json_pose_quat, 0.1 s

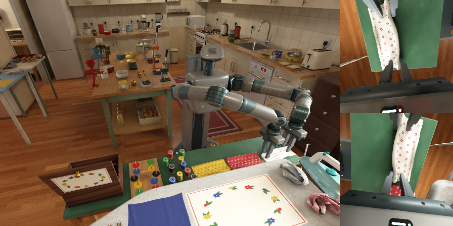R 618 127 813, 1 0 -100, 100 0 1, 24. L 611 282 813, 0 0 -100, -100 -1 0, 24. Base. Camera 1228 -625 1633, -81 22 -54, 28 96 -3
{"right": {"position": [0.618, 0.127, 0.813], "rotation": [0.001, 0.705, 0.709, 0.004], "gripper": 0.024}, "left": {"position": [0.611, 0.282, 0.813], "rotation": [0.000, -0.712, 0.702, -0.003], "gripper": 0.024}, "base": [0.000, 0.000, 0.000]}

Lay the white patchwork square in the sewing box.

{"right": {"position": [0.614, 0.127, 0.812], "rotation": [-0.003, 0.705, 0.709, 0.004], "gripper": 0.022}, "left": {"position": [0.606, 0.282, 0.812], "rotation": [-0.003, -0.712, 0.702, -0.002], "gripper": 0.022}}
